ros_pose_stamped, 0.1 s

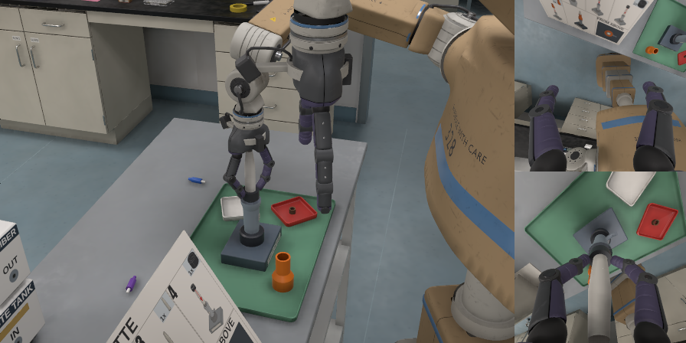R 426 -252 168, 0 1 -100, -84 -55 -1, 30, tips 0 -23 146, 0 23 146. L 370 176 482, 0 0 -100, 0 -100 0, 126, tips 0 75 146, 0 -74 147. Base. Camera 471 767 848, -5 -85 -53, -100 7 -2
right_pose: {position: {x: 0.4264, y: -0.2523, z: 0.1678}, orientation: {x: -0.879, y: 0.476, z: 0.003, w: 0.006}}
right_gripper: {position: 0.0298}
right_thumb: {thumb_x: 0.0000, thumb_y: -0.0234, thumb_z: 0.1459}
right_index: {index_x: 0.0000, index_y: 0.0231, index_z: 0.1460}
left_pose: {position: {x: 0.3695, y: 0.1763, z: 0.4816}, orientation: {x: -1.000, y: 0.000, z: 0.001, w: 0.000}}
left_gripper: {position: 0.1261}
left_thumb: {thumb_x: 0.0000, thumb_y: 0.0746, thumb_z: 0.1460}
left_index: {index_x: 0.0000, index_y: -0.0741, index_z: 0.1465}
base: {forward: 0.0000, left: 0.0000, turn_left: 0.000}

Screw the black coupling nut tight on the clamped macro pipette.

right_pose: {position: {x: 0.4260, y: -0.2521, z: 0.1682}, orientation: {x: -0.738, y: 0.675, z: 0.002, w: 0.004}}
right_gripper: {position: 0.0149}
right_thumb: {thumb_x: 0.0000, thumb_y: -0.0132, thumb_z: 0.1423}
right_index: {index_x: 0.0000, index_y: 0.0075, index_z: 0.1408}
left_pose: {position: {x: 0.3694, y: 0.1767, z: 0.4813}, orientation: {x: -1.000, y: 0.000, z: 0.001, w: 0.000}}
